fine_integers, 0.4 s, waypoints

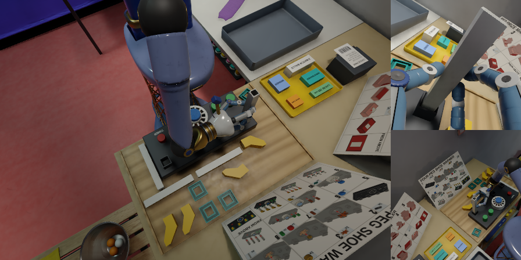R 464 109 161, -6 99 -14, 100 5 -1, 22, tips 0 -25 146, 13 10 144, -11 10 143. Base. Camera 670 -166 726, -37 14 -92, 48 87 -6
46368,10949,16112,-12682,-13327,-10986,2224,0,-2535,14616,1330,1047,14392,-1090,1043,14318,0,0,0

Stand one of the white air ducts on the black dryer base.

46397,10812,16088,-12688,-13332,-10987,2852,0,-2903,14635,1559,1176,14386,-1432,1204,14320,-1,1,1
